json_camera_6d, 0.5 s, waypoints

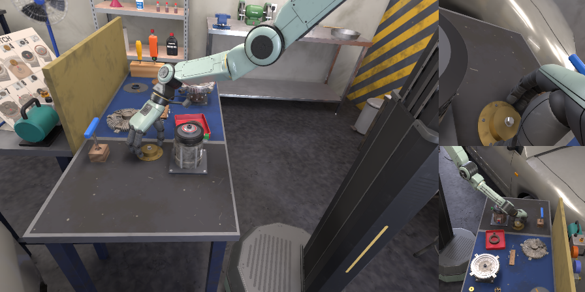R -255 3 867, -9 79 61, -69 39 -61, 67, tips 20 13 149, 31 99 150, 8 99 150, -13 48 80. Base. Camera 582, 9 -79 -61
{"arm": {"position": [-0.255, 0.003, 0.867], "rotation": [0.723, 0.470, -0.506, -0.685, 0.395, -0.612], "gripper": 0.067, "thumb": [0.020, 0.013, 0.149], "index": [0.031, 0.099, 0.150], "middle": [0.008, 0.099, 0.150], "ring": [-0.013, 0.048, 0.080]}, "base": [0.000, 0.000, 0.000]}

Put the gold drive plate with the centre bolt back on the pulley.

{"arm": {"position": [-0.255, 0.009, 0.871], "rotation": [0.723, 0.472, -0.505, -0.685, 0.395, -0.612], "gripper": 0.051, "thumb": [0.020, 0.021, 0.149], "index": [0.031, 0.089, 0.150], "middle": [0.008, 0.089, 0.150], "ring": [-0.013, 0.048, 0.080]}, "base": [0.000, 0.000, 0.000]}
